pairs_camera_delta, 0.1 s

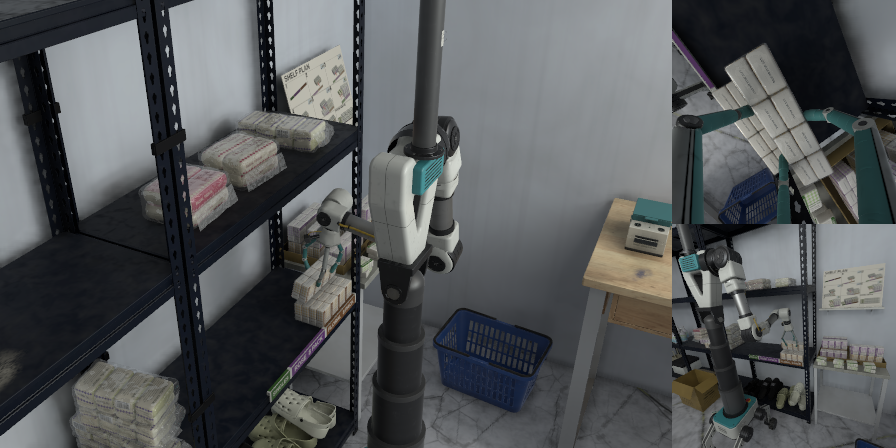R -58 161 2387, -22 77 60, -3 -62 78, 80, tips 0 -50 200, 31 20 200, -45 25 200. Base. Camera 2117, 0 -87 -49

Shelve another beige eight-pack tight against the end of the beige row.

position x=-65 y=-14 z=+31 rotation rx=+0.0 ry=+0.1 rz=-0.2 grip=-15 thumb thumb_x=+0 thumb_y=+4 thumb_z=+0 index index_x=-15 index_y=-8 index_z=-3 middle middle_x=+8 middle_y=+0 middle_z=+0 | base forward=+0 left=+0 turn_left=+0.0
